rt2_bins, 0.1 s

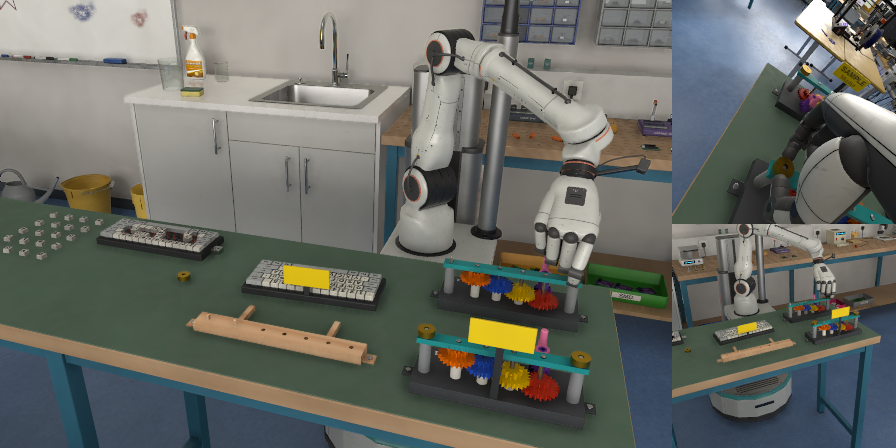R 478 357 943, 0 1 -100, 100 -9 0, 11, tips 25 43 154, 25 88 156, 9 65 89, -14 61 79, -31 59 72. Base. Camera 1560 249 1513, -86 -30 -41, -32 95 0

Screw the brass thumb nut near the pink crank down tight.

0 127 128 128 128 128 92 255 128 128 128 128 128 128 128 128 128 128 128 128 128 128 128 128 128 128
